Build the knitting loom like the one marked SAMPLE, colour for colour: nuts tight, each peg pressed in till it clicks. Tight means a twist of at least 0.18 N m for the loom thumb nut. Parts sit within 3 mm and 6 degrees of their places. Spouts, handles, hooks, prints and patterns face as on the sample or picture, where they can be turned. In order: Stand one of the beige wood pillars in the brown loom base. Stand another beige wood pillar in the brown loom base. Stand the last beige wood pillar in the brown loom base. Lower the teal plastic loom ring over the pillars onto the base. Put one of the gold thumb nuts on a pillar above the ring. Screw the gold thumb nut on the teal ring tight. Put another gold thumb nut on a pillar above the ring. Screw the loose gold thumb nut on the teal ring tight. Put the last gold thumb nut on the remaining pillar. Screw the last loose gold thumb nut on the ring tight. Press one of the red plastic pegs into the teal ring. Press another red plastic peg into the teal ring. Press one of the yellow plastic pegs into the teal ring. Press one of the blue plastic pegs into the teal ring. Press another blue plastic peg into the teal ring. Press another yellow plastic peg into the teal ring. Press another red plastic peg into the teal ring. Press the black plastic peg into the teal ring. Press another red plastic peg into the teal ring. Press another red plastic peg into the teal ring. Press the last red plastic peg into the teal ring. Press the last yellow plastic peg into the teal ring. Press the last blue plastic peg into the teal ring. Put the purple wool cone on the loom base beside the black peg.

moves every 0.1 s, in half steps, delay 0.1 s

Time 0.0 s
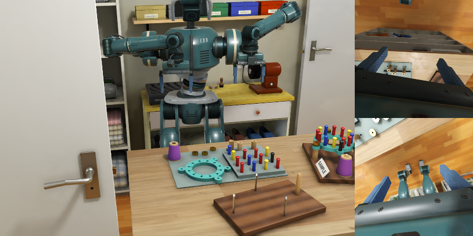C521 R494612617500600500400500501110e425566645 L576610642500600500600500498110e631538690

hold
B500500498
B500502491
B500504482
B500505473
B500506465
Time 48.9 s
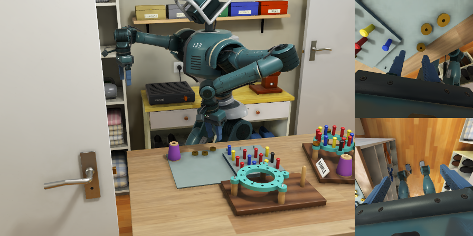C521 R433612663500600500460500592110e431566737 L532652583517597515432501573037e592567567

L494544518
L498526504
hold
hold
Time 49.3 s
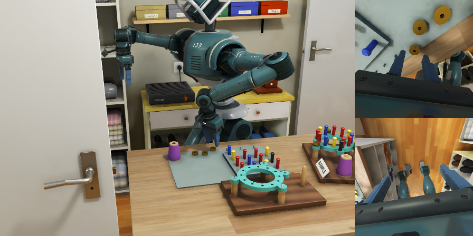C521 R433612663500600500460500592110e431566737 L531660587519597516432501573037e587573563

hold
L500512500
L500524500
L500530500
L500526498
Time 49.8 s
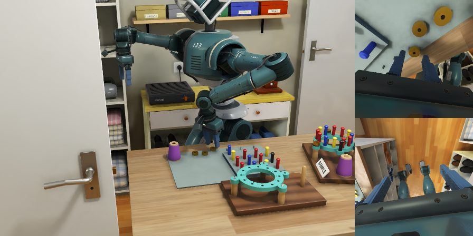C521 R433612663500600500460500592110e431566737 L531663587518597516432501573037e586574563

L500516500
hold
L500500500
L500500500500500500462
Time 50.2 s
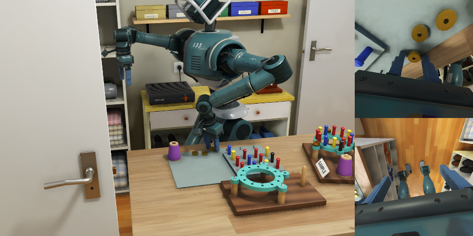C521 R433612663500600500460500592110e431566737 L531666587518597516432501573037e585576562

hold
hold
hold
hold
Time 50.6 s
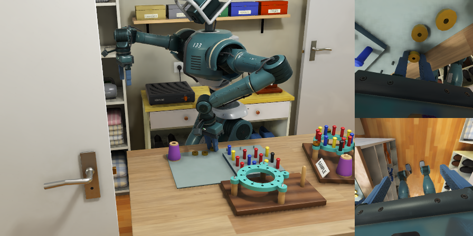C521 R433612663500600500460500592110e431566737 L531666587518597516432501573024e585576562

hold
L500482500
L500460496500502500500
L506434486500506502500
L514422470500512502500
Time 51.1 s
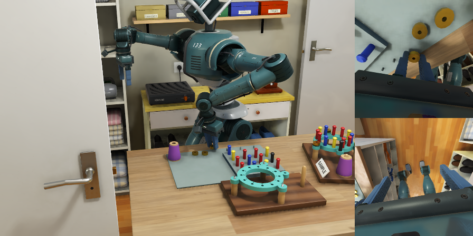C521 R433612663500600500460500592110e431566737 L531662587518597516432501573023e586574563

L526432442500520502500
L536456418500526500500
L542474402498528500500e530470528
L546484394498528502500e526480524
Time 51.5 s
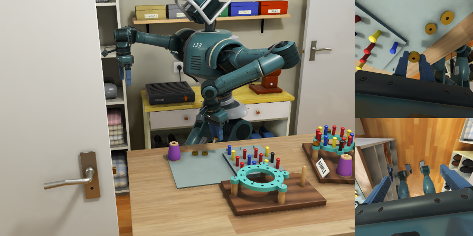C521 R433612663500600500460500592110e431566737 L536649576519597514442500581023e594563569

L546490394498528502500
L546492396498528500500
L544490396498530500500
L546490396498530500500
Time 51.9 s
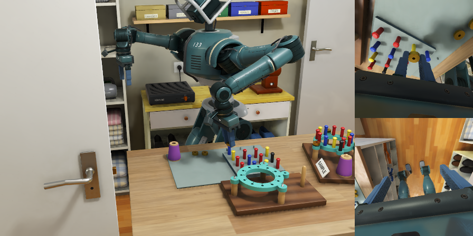C521 R433612663500600500460500592110e431566738 L545646554521597509459500591023e598560573

L546490396498530500500
L546490396498528500500
L544490396498528498500
L544490396498530498500e488524484
